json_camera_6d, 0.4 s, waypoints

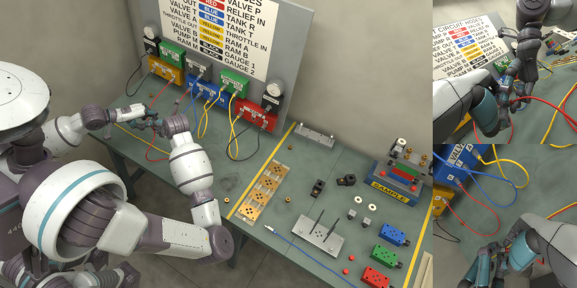R -277 -76 1468, -84 -15 52, 44 37 82, 15, tips 21 33 153, 23 83 155, 8 54 93. L -283 -92 1484, 47 32 82, -76 61 20, 2, tips 24 -41 133, 27 -71 136, 9 -56 79. Base. Camera 2067, 2 -59 -80
{"right": {"position": [-0.277, -0.076, 1.468], "rotation": [0.319, -0.916, 0.242, 0.440, 0.369, 0.819], "gripper": 0.015, "thumb": [0.021, 0.033, 0.153], "index": [0.023, 0.083, 0.155], "middle": [0.008, 0.054, 0.093]}, "left": {"position": [-0.283, -0.092, 1.484], "rotation": [0.444, 0.722, -0.530, -0.763, 0.615, 0.199], "gripper": 0.002, "thumb": [0.024, -0.041, 0.133], "index": [0.027, -0.071, 0.136], "middle": [0.009, -0.056, 0.079]}, "base": [0.000, 0.000, 0.000]}

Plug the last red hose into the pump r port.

{"right": {"position": [-0.277, -0.076, 1.469], "rotation": [0.319, -0.916, 0.242, 0.440, 0.369, 0.818], "gripper": 0.007, "thumb": [0.021, 0.038, 0.153], "index": [0.023, 0.077, 0.155], "middle": [0.008, 0.054, 0.093]}, "left": {"position": [-0.283, -0.092, 1.484], "rotation": [0.444, 0.722, -0.531, -0.763, 0.615, 0.199], "gripper": 0.000, "thumb": [0.026, -0.051, 0.128], "index": [0.029, -0.062, 0.130], "middle": [0.009, -0.056, 0.079]}, "base": [0.000, 0.000, 0.000]}
